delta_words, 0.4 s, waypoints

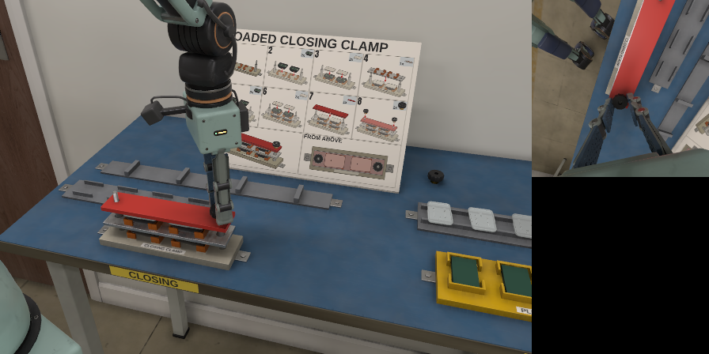R -75 445 612, 2 100 0, -34 1 94, 30. Base. Camera 549, 0 54 84, 100 0 0

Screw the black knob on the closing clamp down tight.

R left 3 up 1 near 2 tipaway 1 cw 51 tipleft 1 close 8 B500501500
